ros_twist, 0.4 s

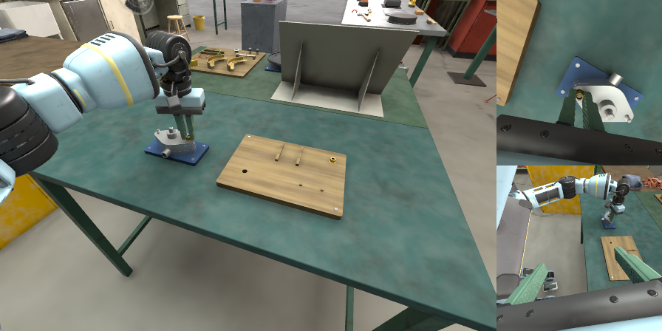R 345 -166 397, 14 81 -57, 98 -4 19, 110. L 666 287 70, 0 -1 -100, -15 99 -1, 12. Camera 207 18 421, 72 16 -68, 22 -98 0

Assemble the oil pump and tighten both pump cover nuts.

right_twist: {linear: {x: 0.000, y: 0.000, z: 0.000}, angular: {x: 0.00, y: 0.00, z: 0.00}}
right_gripper: {position: 0.110}
left_twist: {linear: {x: 0.000, y: 0.000, z: 0.000}, angular: {x: 0.00, y: 0.00, z: -0.45}}
left_gripper: {position: 0.024}
